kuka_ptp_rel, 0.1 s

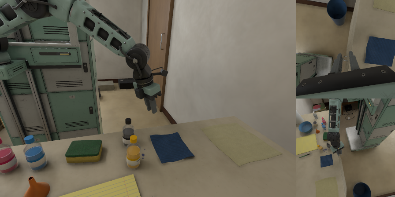R joints -55 64 15 62 -5 42 132, 522 524 875, -4 28 -96, 93 36 7, 22. Torso joints 688. Camera 1020 348 1166, -87 27 -42, 28 96 5

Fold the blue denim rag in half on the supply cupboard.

PTP_REL {A1 0.69, A2 1.51, A3 -0.09, A4 -3.45, A5 0.38, A6 1.20, A7 2.09}
